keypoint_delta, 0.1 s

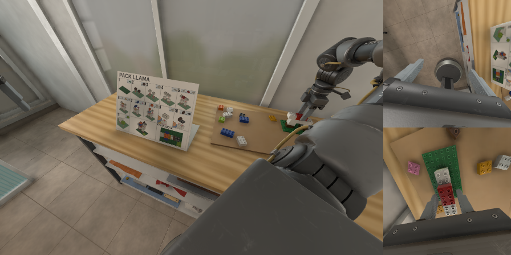R 552 391 509, 0 100 0, -32 0 -95, 45. L -484 185 243, 0 100 0, 78 0 63, 110. Base. Head -39 43. Camera 488, 0 68 73, 100 0 0

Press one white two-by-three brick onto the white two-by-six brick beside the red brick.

R483485505498500500502500499 L500500500 B500500500 E501500
